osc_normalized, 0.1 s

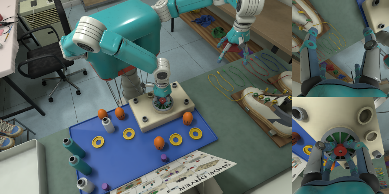R 442 -22 912, 0 0 -100, -4 100 0, 26, tips 0 -20 123, 20 0 123, 0 20 123, -20 0 123. L 521 298 1085, 0 0 -100, 0 -100 0, 126, tips 0 73 123, 73 0 123, 0 -73 123, -73 0 123. Base. Camera 867 -316 1631, -54 27 -80, 54 84 -9

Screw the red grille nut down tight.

[0.000, 0.005, 0.000, 0.000, 0.000, 0.000, 0.54, 0.000, -0.008, 0.000, 0.008, 0.000, 0.001, 0.000, 0.009, 0.001, -0.008, 0.000, 0.001, 0.000, 0.000, 0.000, 0.000, 0.000, 0.000, -1.00, 0.000, 0.000, 0.000, 0.000, 0.000, 0.000, 0.000, 0.000, 0.000, 0.000, 0.000, 0.000, 0.000, 0.000, 0.000]
